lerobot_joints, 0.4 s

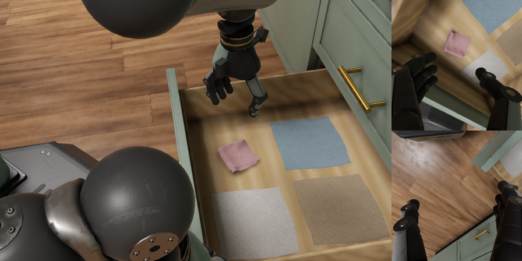R joints 8 -8 -38 82 -20 -94 -31, 403 79 412, 0 0 -100, 0 100 0, 126, tips 0 -75 145, 23 74 147, 0 74 147, -23 74 147. L joints 42 -9 109 90 60 -48 7, 225 490 322, 1 2 -100, 99 -13 1, 65, tips 0 42 145, 23 -41 147, 0 -41 147, -23 -41 147. Torso joints 473. Camera 526 5 863, -44 51 -74, 80 60 -7
{"right_j1.pos": 8.2, "right_j2.pos": -8.2, "right_j3.pos": -38.4, "right_j4.pos": 82.2, "right_j5.pos": -20.3, "right_j6.pos": -94.0, "right_j7.pos": -30.7, "right_grip.pos": 100, "right_thumb_x.pos": 0.0, "right_thumb_y.pos": -75.3, "right_thumb_z.pos": 145.1, "right_index_x.pos": 23.0, "right_index_y.pos": 73.6, "right_index_z.pos": 146.7, "right_middle_x.pos": 0.0, "right_middle_y.pos": 73.6, "right_middle_z.pos": 146.7, "right_ring_x.pos": -23.0, "right_ring_y.pos": 73.6, "right_ring_z.pos": 146.7, "left_j1.pos": 41.8, "left_j2.pos": -8.7, "left_j3.pos": 108.5, "left_j4.pos": 89.8, "left_j5.pos": 60.0, "left_j6.pos": -48.0, "left_j7.pos": 7.0, "left_grip.pos": 52, "left_thumb_x.pos": 0.0, "left_thumb_y.pos": 41.9, "left_thumb_z.pos": 145.1, "left_index_x.pos": 23.0, "left_index_y.pos": -41.2, "left_index_z.pos": 146.9, "left_middle_x.pos": 0.0, "left_middle_y.pos": -41.0, "left_middle_z.pos": 146.7, "left_ring_x.pos": -23.0, "left_ring_y.pos": -41.2, "left_ring_z.pos": 146.8, "t1.pos": 472.8}

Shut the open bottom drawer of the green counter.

{"right_j1.pos": 8.1, "right_j2.pos": -8.3, "right_j3.pos": -38.3, "right_j4.pos": 82.4, "right_j5.pos": -20.3, "right_j6.pos": -94.2, "right_j7.pos": -30.8, "right_grip.pos": 100, "right_thumb_x.pos": 0.0, "right_thumb_y.pos": -75.3, "right_thumb_z.pos": 145.1, "right_index_x.pos": 23.0, "right_index_y.pos": 73.6, "right_index_z.pos": 146.8, "right_middle_x.pos": 0.0, "right_middle_y.pos": 73.6, "right_middle_z.pos": 146.8, "right_ring_x.pos": -23.0, "right_ring_y.pos": 73.6, "right_ring_z.pos": 146.8, "left_j1.pos": 46.9, "left_j2.pos": -12.7, "left_j3.pos": 121.4, "left_j4.pos": 104.9, "left_j5.pos": 58.2, "left_j6.pos": -51.7, "left_j7.pos": 19.1, "left_grip.pos": 59, "left_thumb_x.pos": 0.0, "left_thumb_y.pos": 46.9, "left_thumb_z.pos": 145.1, "left_index_x.pos": 23.0, "left_index_y.pos": -45.3, "left_index_z.pos": 146.8, "left_middle_x.pos": 0.0, "left_middle_y.pos": -45.0, "left_middle_z.pos": 146.6, "left_ring_x.pos": -23.0, "left_ring_y.pos": -45.4, "left_ring_z.pos": 146.6, "t1.pos": 471.7}
